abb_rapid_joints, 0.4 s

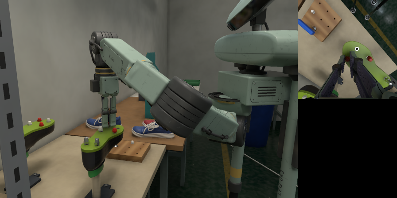R joints -53 109 61 110 60 109 90, 613 -48 197, 0 0 -100, -39 92 0, 12. Torso joints 577. Camera 568 680 420, -12 -97 -21, -99 12 0
MoveAbsJ [-53.0,109.5,61.0,109.5,60.5,108.5,90.5], vmax, fine, tool0;
g_MoveTo 12.3;
Set_torso [577.0];

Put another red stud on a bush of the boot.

g_MoveTo 27.3;
